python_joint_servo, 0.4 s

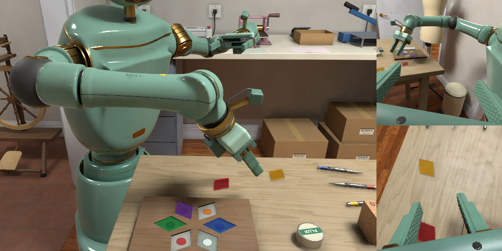R joints 121 41 -103 82 -81 63 -47, 687 -162 74, 27 52 -81, 89 -46 0, 52. L joints -25 67 60 134 -40 70 -90, 372 244 216, 16 -98 -7, -98 -15 -11, 110. Torso joints 138. Camera 944 -684 425, -57 71 -42, 78 62 -1
right.servo_j([2.119, 0.723, -1.803, 1.424, -1.409, 1.104, -0.818])
right.gripper.move(0.052)
left.servo_j([-0.441, 1.173, 1.043, 2.342, -0.697, 1.220, -1.564])
left.gripper.move(0.110)
torso.move(0.138)

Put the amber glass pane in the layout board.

right.servo_j([2.072, 0.515, -1.829, 1.328, -1.444, 0.957, -0.594])
left.servo_j([-0.444, 1.175, 1.034, 2.340, -0.697, 1.218, -1.571])
torso.move(0.140)
